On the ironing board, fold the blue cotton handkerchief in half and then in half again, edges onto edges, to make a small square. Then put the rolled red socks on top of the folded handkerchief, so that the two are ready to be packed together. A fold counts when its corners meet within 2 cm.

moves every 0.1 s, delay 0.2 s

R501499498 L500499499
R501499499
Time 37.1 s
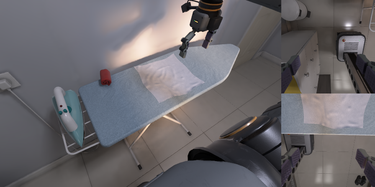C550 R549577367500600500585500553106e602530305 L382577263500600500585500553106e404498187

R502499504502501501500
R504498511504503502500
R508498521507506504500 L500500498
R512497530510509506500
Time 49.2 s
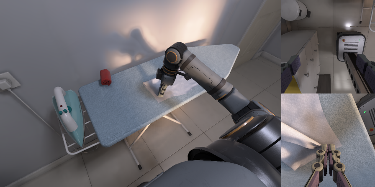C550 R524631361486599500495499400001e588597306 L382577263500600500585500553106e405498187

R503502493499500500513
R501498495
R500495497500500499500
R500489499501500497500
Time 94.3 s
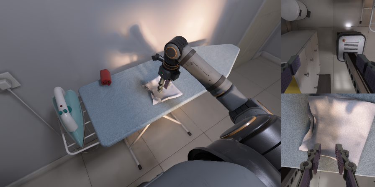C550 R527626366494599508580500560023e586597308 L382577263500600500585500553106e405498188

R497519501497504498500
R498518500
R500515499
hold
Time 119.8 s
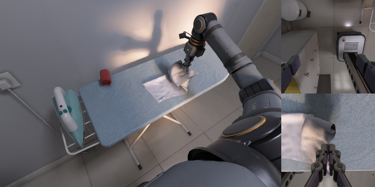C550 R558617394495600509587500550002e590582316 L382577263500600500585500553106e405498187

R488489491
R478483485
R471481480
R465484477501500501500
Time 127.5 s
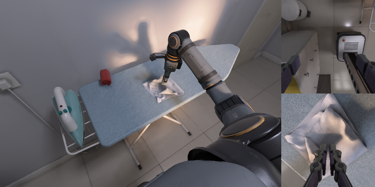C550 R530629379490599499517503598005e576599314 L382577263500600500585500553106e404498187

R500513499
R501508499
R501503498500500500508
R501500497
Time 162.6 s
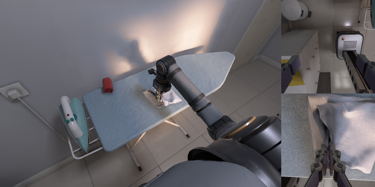C550 R524649367498600502582500557002e571612301 L382577263500600500585500553106e405498187

R500499499500500500507
R500498499
R500495499
R500489500
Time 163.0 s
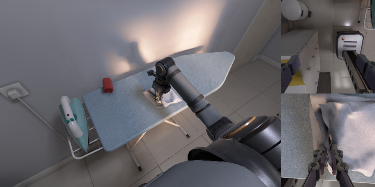C550 R523650367498600502581500558014e571613301 L382577263500600500585500553106e405498187

R501482500
R503476502501500501500
R506474504502500501500
R507477506503500502500
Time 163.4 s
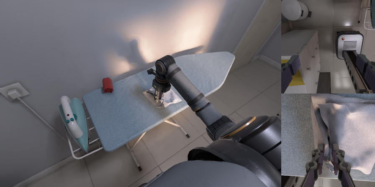C550 R523648367498600502581500558016e571612302 L382577263500600500585500553106e405498187

R508482507504500502500
R506490506503500502500
R503495503
hold
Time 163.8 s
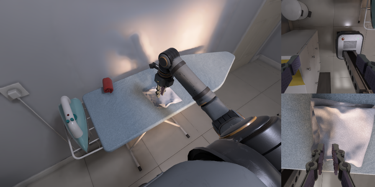C550 R525640369496600506581500558016e576607305 L382577263500600500585500553106e405498187

R500499499
hold
hold
R505500495499499500497
R509500491497498499493
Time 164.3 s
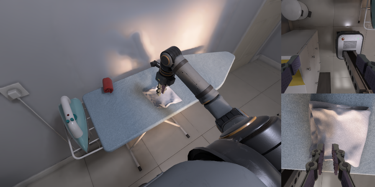C550 R526639370495600507581500558016e578606305 L382577263500600500585500553106e405498187

R515501486495497499500
R517501483494497498491
R516501484495497498500
R513501487495498499500
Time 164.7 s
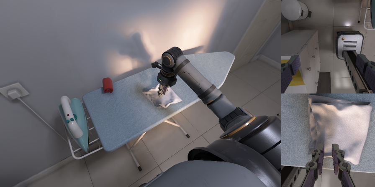C550 R528639368496600504580501560016e581604305 L382577263500600500585500553106e405498187

R508501492
R504500496498499500500
hold
hold
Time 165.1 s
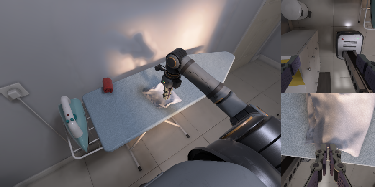C550 R533640363497600498579503562003e587599305 L382577263500600500585500553106e404498188

hold
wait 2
R502503498501496500500
R503507497501491500500
R504512495500484500500
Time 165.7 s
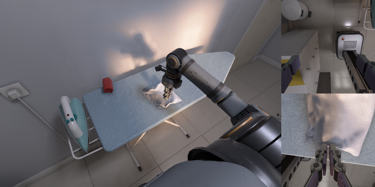C550 R533640363498600498578503562003e587599304 L382577263500600500585500553106e405498187

R504516494500481500500
R503520495500485500500
R503521496
R501518498
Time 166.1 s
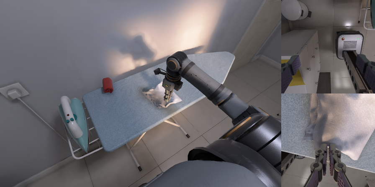C550 R534644362498600497568503574003e588600303 L382577263500600500585500553106e405498187

R501514499
R500508499
hold
R497500499
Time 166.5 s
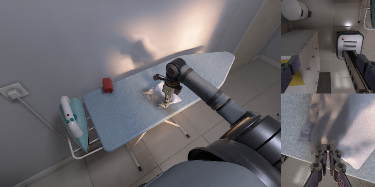C550 R534651361498600497562503578003e587603300 L382577263500600500585500553106e405498187

R494499500
R492499500
R492500500
R494500500
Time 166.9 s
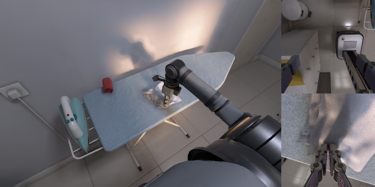C550 R533652361498600498563503578003e585604300 L382577263500600500585500553106e404498188

R497500499500500500508
R498500498
R498500496500500500516
R497499495
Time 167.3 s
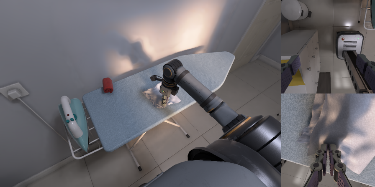C550 R531652362498600498563503578003e582607300 L382577263500600500585500553106e405498188

R497500495500500500519
R498500495
R498500495500500500509
R498500495
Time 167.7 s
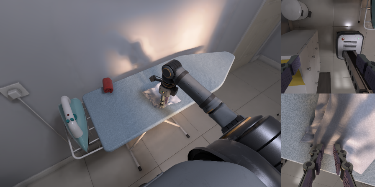C550 R530651361498600498563503578026e581608300 L382577263500600500585500553106e405498188

R498500495
hold
hold
hold
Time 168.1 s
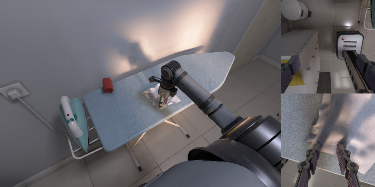C550 R529651359498600498562503578035e581608299 L382577263500600500585500553106e405498188

hold
R500495499
R500489499
R499481501
R499475502
R499475502
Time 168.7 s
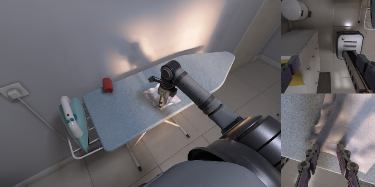C550 R529650359498600498563503578035e581608299 L382577263500600500585500553106e405498188

R499479502
R500487501
hold
hold
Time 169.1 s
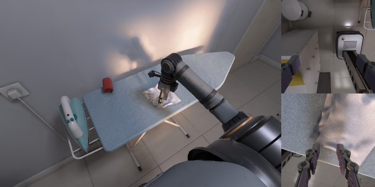C550 R528642360498600498563503578035e582605302 L382577263500600500585500553106e405498187

hold
R497499502501495500500
R493500506502490500504
R486501511503482500500
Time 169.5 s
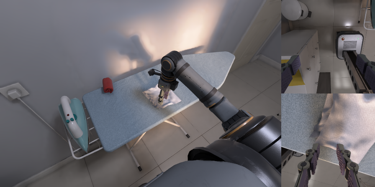C550 R528641360498600498562503578035e582605303 L382577263500600500585500553106e405498187

R481502516505476501507
R476502520506469501500
R474502522507466500503
R473502522507465500500
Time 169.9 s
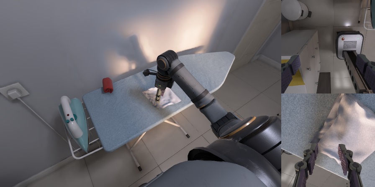C550 R523642364498600501543500590042e574609303 L382577263500600500585500553106e405498187

R474503521507466500500
R479507518504473500500
R485512513500481498500
R492517507496490497500
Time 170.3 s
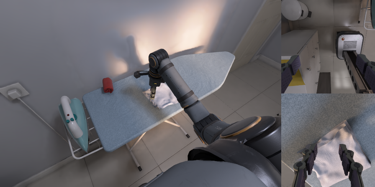C550 R514643372496600507503493600045e560614305 L382577263500600500585500553106e405498187

R496520503495495496500
R499518500496499497500
R501515499
R501508499
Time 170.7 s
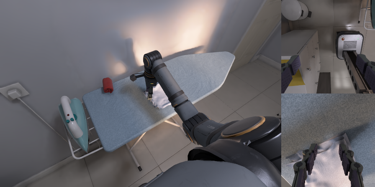C550 R511649375499600502490498599045e551615306 L382577263500600500585500553106e405498187

R502504499501500500505
R501502500500498500500
R500502501500495500509
R499502502500494500500
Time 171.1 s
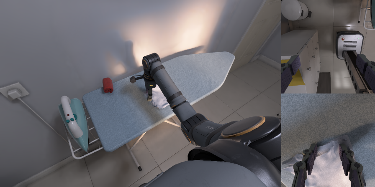C550 R510652375500600501490498600046e549615306 L382577263500600500585500553106e405498188

R498501502500493500504
R498502503500494500500
R499501502500494500500
R499501501
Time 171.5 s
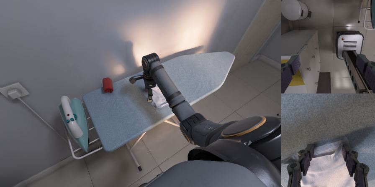C550 R510652376500600501483499599059e549615306 L382577263500600500585500553106e405498188

R500501501
hold
R501500500
R501495500
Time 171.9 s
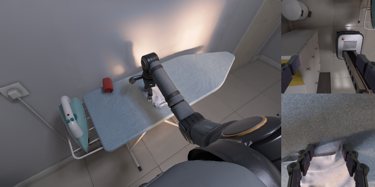C550 R509652377500600501479499598059e547615307 L382577263500600500585500553106e405498188

R501489500501500501500
R501480500503500504500
R501473499504500507500
R502473498505500508500
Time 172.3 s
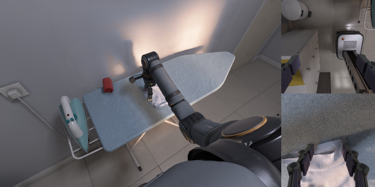C550 R509650377499600501479499598059e548615307 L382577263500600500585500553106e405498187

R502477497504500507500
R502486498
R501493499501500502500
hold
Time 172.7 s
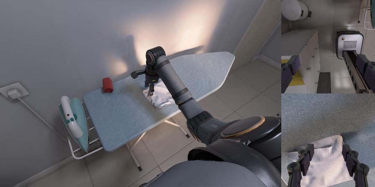C550 R510642376491599507479491597059e554614308 L382577263500600500585500553106e405498187

hold
hold
R502499497499504501500
R503500495499509501496
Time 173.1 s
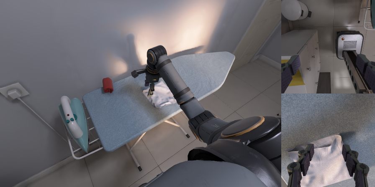C550 R510641376490599507480491597059e556613307 L382577263500600500585500553106e405498187

R504500491498518501500
R504501488497524501492
R505500486496530502500
R505501484496534502497
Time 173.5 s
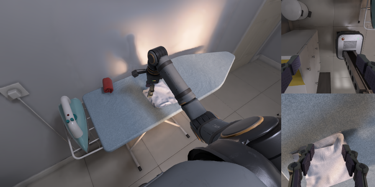C550 R510641374490599507493492599054e558613307 L382577263500600500585500553106e405498187

R506501483496536502500
R506502482496536502496
R506501483495536502500
R506501483495536502497
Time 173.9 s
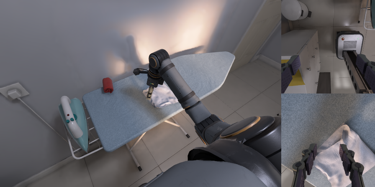C550 R512642369490599507533497594046e561614304 L382577263500600500585500553106e405498187

R506501484495535502500
R506502484496534501500
R505505486496528500500
R504508488497521498500
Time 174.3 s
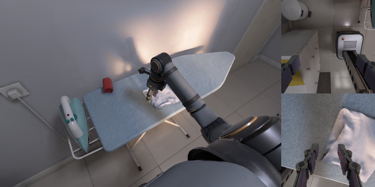C550 R514642364491599505569503572040e566614301 L382577263500600500585500553106e405498187

R503515490497512496500
R503519492498506494497
R502519495498502495497
R501515498
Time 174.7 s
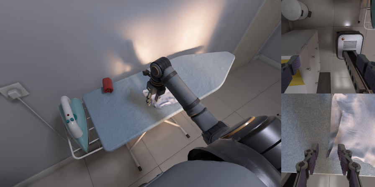C550 R515646360495600504585503553040e567616298 L382577263500600500585500553106e405498188

R501508499500499499497
R501503499501499500494
R503500500
R504499501500500500492
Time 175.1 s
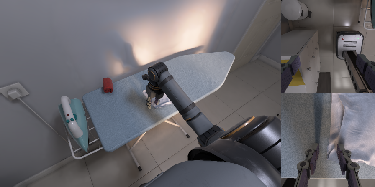C550 R515651359498600502585500552036e563618296 L382577263500600500585500553106e405498187

R505499502
R504498502500500501492
R504498502
R505498502500500500491
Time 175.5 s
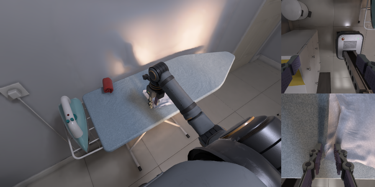C550 R516651360498600502585500553022e564618296 L382577263500600500585500553106e405498187

R506498502
R505497502500500500494
R505498502
R505498502
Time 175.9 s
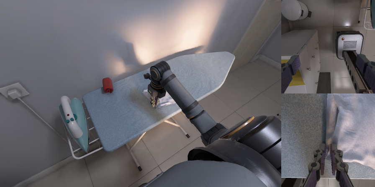C550 R518651361498600502585500553008e566617297 L382577263500600500585500553106e405498187

R504499501500500500495
R503499501
hold
hold
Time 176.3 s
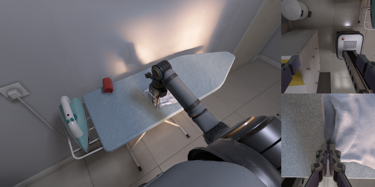C550 R519650361498600503585500553002e568616298 L382577263500600500585500553106e405498187

hold
R501499499
R502494499
R503489500
R505484502502500501500
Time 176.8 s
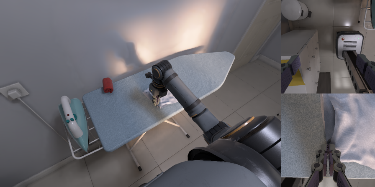C550 R519650362498600502585500553002e568615298 L382577263500600500585500553106e405498187

R506481502503500502500
R507481502503500502500
R507483502503500502500
R505489501
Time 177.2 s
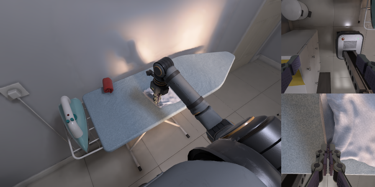C550 R521646362497600504585500553002e572613299 L382577263500600500585500553106e405498187

R502494500
hold
hold
hold
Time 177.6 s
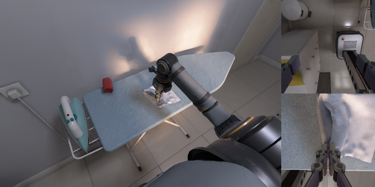C550 R522642363496600507585500553002e576609301 L382577263500600500585500553106e405498187

hold
hold
R505494502
R511488505
R518480510
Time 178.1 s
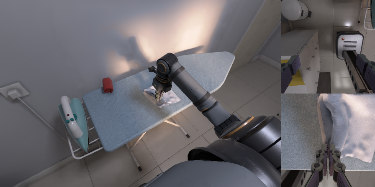C550 R522642363496600507585500553002e576610301 L382577263500600500585500553106e405498187

R524474513
R529472517
R533472519499500499500
R536474521497500499500
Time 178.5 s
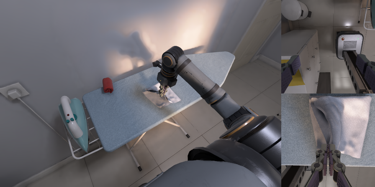C550 R528635367496600507585500553002e583603305 L382577263500600500585500553106e405498187

R538477522496500498500
R541484524496500498500
R542491525497500497500
R543499525497500497500
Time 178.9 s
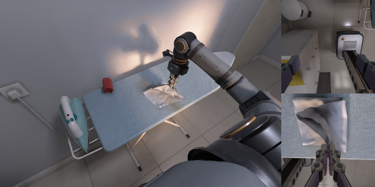C550 R540626375497600503585501553002e591589310 L382577263500600500585500553106e404498187

R542505524497500497500
R539512521499500498500
R534516519501500499500
R531520516503500500500
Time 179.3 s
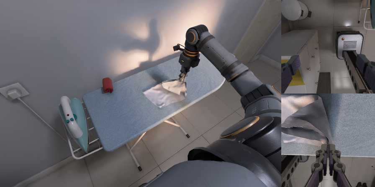C550 R553626383499600499585501553002e591585313 L382577263500600500585500553106e404498187

R528521514504500501500
R523520510
R516515507503500501500
R509509503
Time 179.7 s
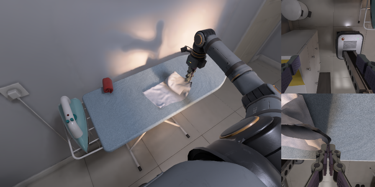C550 R566633390498600501585501552002e592584312 L382577263500600500585500553106e404498187

hold
hold
hold
hold
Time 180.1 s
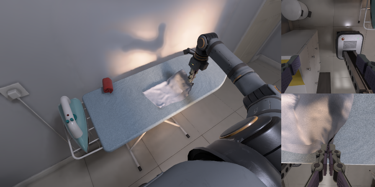C550 R569637392497600503585501553002e592584312 L382577263500600500585500553106e404498187

hold
hold
R499498498
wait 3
R495494495499500499500
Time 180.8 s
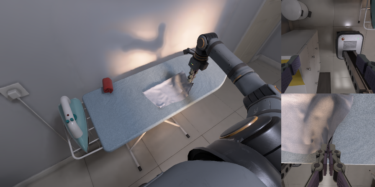C550 R569636392498600503585501552002e592584312 L382577263500600500585500553106e404498187

R490488492499499499500
R482480486497498498500
R476476482497497498500
R470478478497496498500
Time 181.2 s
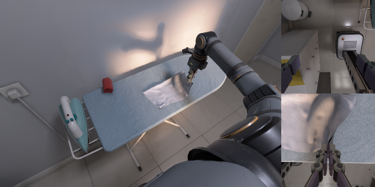C550 R566634390499600502585500553002e592584312 L382577263500600500585500553106e404498187

R466483475498496499500
R464491473498496500500
R463498472499496501500
R464506474500496502500
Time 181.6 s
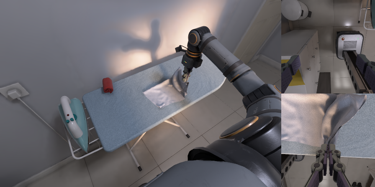C550 R556627383501600499582499557002e592584312 L382577263500600500585500553106e405498187

R466512476501497502500
R469517478502498503500
R471519479503499503500
R475521482
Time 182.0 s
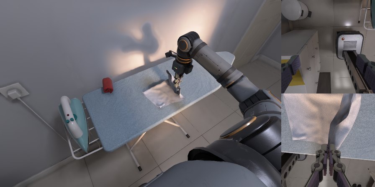C550 R544630375500600500580500560002e591588310 L382577263500600500585500553106e405498187

R478520484
R481521487
R483521488500501500500
R486520490
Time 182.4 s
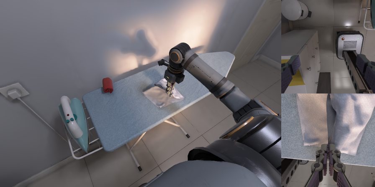C550 R535637369498600502580500561002e588596307 L382577263500600500585500553106e405498188

R489516491
R493509494
R497504497
hold
